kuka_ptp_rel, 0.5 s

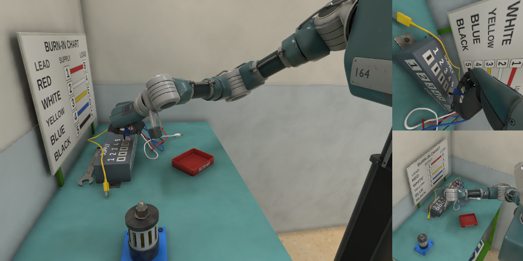R joints 40 41 -49 96 3 -85 27, 609 -299 908, 3 -63 -77, 100 0 3, 4, tips 18 33 107, 18 59 108, 6 45 63, -10 43 55, -22 42 51. Torso joints 739. Base. Camera 516 367 1194, -17 -91 -39, -98 17 4

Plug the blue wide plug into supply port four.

PTP_REL {A1 -0.81, A2 1.28, A3 4.17, A4 -0.92, A5 10.20, A6 4.70, A7 -2.24}
GRIP(0.0)
